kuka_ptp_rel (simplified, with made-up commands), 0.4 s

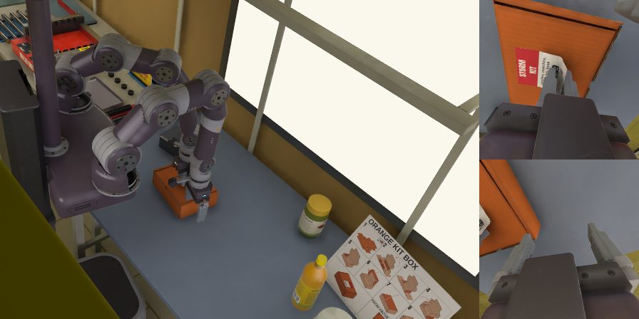R joints -3 45 26 113 0 -5 9, 352 -173 121, 1 0 -100, -10 -100 0, 94. L joints -32 51 33 80 0 15 -54, 395 -19 92, 0 0 -100, -100 -8 0, 14. Torso joints 769. Base. Camera -300 -1107 1358, 49 58 -65, 84 -52 17

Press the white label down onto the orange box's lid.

L: PTP_REL {A1 0.01, A2 0.25, A3 0.05, A4 -0.21, A5 -0.05, A6 0.01, A7 0.05}
L: GRIP(39.8)
